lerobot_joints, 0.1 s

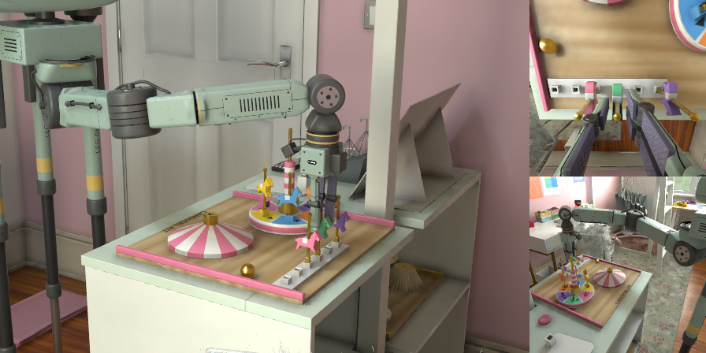R joints 18 97 -87 68 -85 96 -142, 829 179 870, 0 0 -100, -23 97 0, 25. Torso joints 617. Base. Camera 1714 -915 1364, -66 70 -28, 72 69 1
{"j1.pos": 17.8, "j2.pos": 96.5, "j3.pos": -86.5, "j4.pos": 68.3, "j5.pos": -85.1, "j6.pos": 95.9, "j7.pos": -142.3, "grip.pos": 21, "t1.pos": 616.8, "forward.pos": 0.0, "left.pos": 0.0, "turn_left.pos": 0.0}

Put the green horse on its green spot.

{"j1.pos": 18.1, "j2.pos": 95.3, "j3.pos": -87.3, "j4.pos": 69.0, "j5.pos": -85.9, "j6.pos": 94.6, "j7.pos": -142.0, "grip.pos": 21, "t1.pos": 616.9, "forward.pos": -0.2, "left.pos": 0.1, "turn_left.pos": 0.0}
